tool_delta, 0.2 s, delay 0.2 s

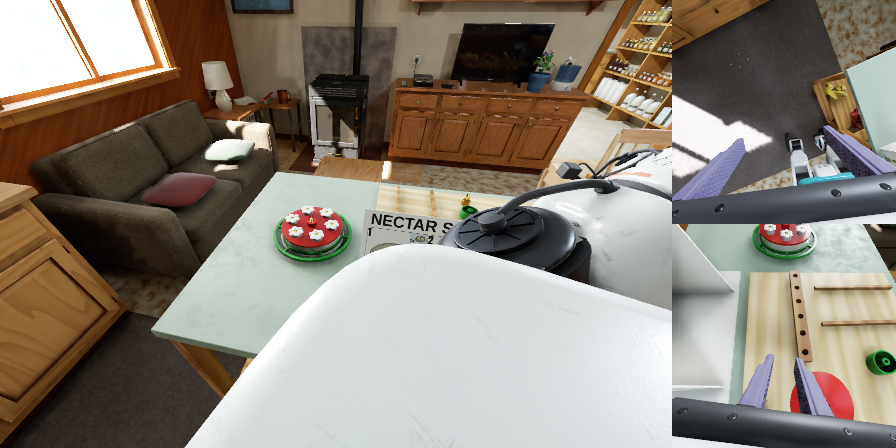R 391 430 437, -51 84 19, 39 2 92, 34. L -431 118 -56, 0 100 0, 47 0 88, 128. Base. Head -62 40. Camera 527, 0 64 77, 100 0 0

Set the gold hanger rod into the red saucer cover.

R426476454509512484500 L500500500 B500500500 E500500
